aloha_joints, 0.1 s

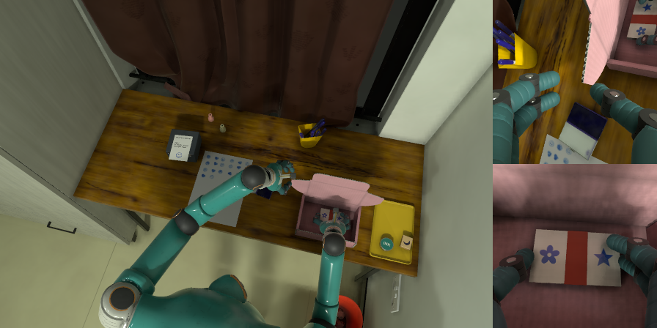R joints 22 18 9 116 16 -88 89, 518 -320 857, 64 0 -77, 8 -99 7, 78, tips 0 -50 146, 12 39 147, -12 52 146. L joints 78 4 -25 82 34 -94 64, 564 -133 1050, 44 -41 -80, -90 -20 -40, 29, tips 0 24 146, 12 -23 146, -12 -23 146. Torso joints 473. Base. Camera 44 -156 2242, 41 13 -90, 23 -97 -4
[1.359, 0.062, -0.434, 1.423, 0.589, -1.649, 1.109, 0.23, 0.000, 0.024, 0.146, 0.012, -0.023, 0.146, -0.012, -0.023, 0.146, 0.383, 0.318, 0.160, 2.031, 0.277, -1.539, 1.551, 0.62, 0.000, -0.050, 0.146, 0.012, 0.039, 0.147, -0.012, 0.052, 0.146, 0.473, 0.000, 0.000, 0.000]

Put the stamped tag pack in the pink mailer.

[1.359, 0.062, -0.434, 1.422, 0.589, -1.648, 1.109, 0.24, 0.000, 0.025, 0.146, 0.012, -0.023, 0.147, -0.012, -0.023, 0.147, 0.378, 0.316, 0.161, 2.026, 0.279, -1.530, 1.547, 0.50, 0.000, -0.049, 0.146, 0.012, 0.039, 0.147, -0.012, 0.052, 0.147, 0.473, 0.000, 0.000, 0.000]
